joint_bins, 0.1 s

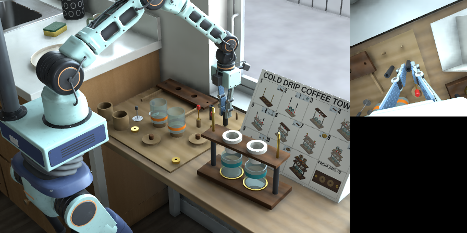R joints 4 59 -11 76 14 46 -14, 616 -115 812, 0 0 -100, -10 -100 0, 17. Torso joints 384. Base. Camera -690 -1292 1881, 57 63 -53, 73 -69 -4

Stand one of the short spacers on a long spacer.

128 123 127 129 127 132 128 14 128 128 128 128
